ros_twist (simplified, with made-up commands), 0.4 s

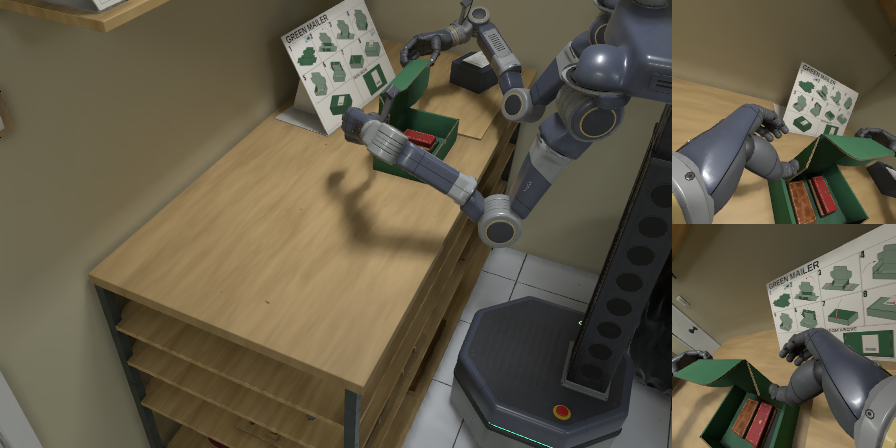R 563 -204 1005, -1 91 -41, 100 2 3, 46, tips 15 16 124, 21 76 125, 4 77 125, -12 78 122, -28 80 109. L 559 131 1007, 2 -91 -41, -100 -1 -3, 46, tips 15 -16 124, 21 -77 126, 4 -77 125, -13 -78 122, -28 -80 109. Base. Camera 68 1361 1762, 33 -70 -64, -90 -43 0

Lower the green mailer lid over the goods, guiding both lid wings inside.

right_twist: {linear: {x: -0.001, y: 0.000, z: 0.002}, angular: {x: -0.01, y: 0.01, z: 0.02}}
right_gripper: {position: 0.046}
right_thumb: {thumb_x: 0.000, thumb_y: 0.000, thumb_z: 0.000}
right_index: {index_x: 0.000, index_y: 0.000, index_z: 0.000}
right_middle: {middle_x: 0.000, middle_y: 0.000, middle_z: 0.000}
right_ring: {ring_x: 0.000, ring_y: 0.000, ring_z: 0.000}
right_little: {little_x: 0.000, little_y: 0.000, little_z: 0.000}
left_twist: {linear: {x: -0.001, y: -0.001, z: 0.004}, angular: {x: 0.00, y: 0.01, z: -0.04}}
left_gripper: {position: 0.046}
left_thumb: {thumb_x: 0.000, thumb_y: 0.000, thumb_z: 0.000}
left_index: {index_x: 0.000, index_y: 0.000, index_z: 0.000}
left_middle: {middle_x: 0.000, middle_y: 0.000, middle_z: 0.000}
left_ring: {ring_x: 0.000, ring_y: 0.000, ring_z: 0.000}
left_little: {little_x: 0.000, little_y: 0.000, little_z: 0.000}
cmd_vel: {linear: {x: 0.000, y: 0.000}, angular: {z: 0.000}}
